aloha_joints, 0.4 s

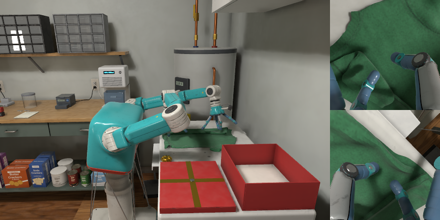R joints 118 47 -67 119 118 -91 13, 329 -67 45, 0 1 -100, 5 100 1, 26, tips 0 -20 123, 95 0 110, 0 20 123, -96 0 108. L joints 116 16 -65 36 -82 87 -43, 621 -39 60, 15 -29 -95, -1 -96 29, 27, tips 0 20 123, 96 0 108, 0 -21 123, -96 0 108. Torso joints 216. Base. Camera 306 -1214 529, 0 96 -29, 100 -1 -2
[2.017, 0.285, -1.129, 0.631, -1.438, 1.527, -0.748, 0.22, 0.000, 0.020, 0.123, 0.096, 0.000, 0.108, 0.000, -0.021, 0.123, -0.096, 0.000, 0.108, 2.058, 0.820, -1.167, 2.069, 2.057, -1.597, 0.220, 0.21, 0.000, -0.020, 0.123, 0.095, 0.000, 0.110, 0.000, 0.020, 0.123, -0.096, 0.000, 0.108, 0.216, 0.000, 0.000, 0.000]

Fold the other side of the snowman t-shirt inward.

[2.016, 0.305, -1.122, 0.673, -1.432, 1.529, -0.722, 0.22, 0.000, 0.020, 0.123, 0.096, 0.000, 0.109, 0.000, -0.021, 0.123, -0.096, 0.000, 0.109, 2.065, 0.825, -1.162, 2.058, 2.070, -1.615, 0.209, 0.21, 0.000, -0.021, 0.123, 0.097, 0.000, 0.108, 0.000, 0.020, 0.123, -0.096, 0.000, 0.108, 0.216, 0.000, 0.000, 0.000]
